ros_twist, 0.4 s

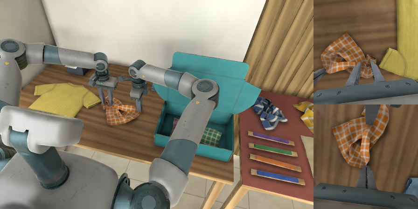R 626 -35 24, 1 0 -100, 100 0 1, 2. L 615 144 34, 0 0 -100, 0 100 0, 34. Base. Camera -126 -287 840, 70 15 -70, 24 -97 3

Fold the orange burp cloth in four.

right_twist: {linear: {x: 0.000, y: 0.000, z: 0.000}, angular: {x: 0.00, y: 0.00, z: 0.00}}
right_gripper: {position: 0.001}
left_twist: {linear: {x: -0.033, y: -0.005, z: 0.055}, angular: {x: 0.00, y: 0.01, z: -0.23}}
left_gripper: {position: 0.046}
cmd_vel: {linear: {x: 0.000, y: 0.000}, angular: {z: 0.000}}
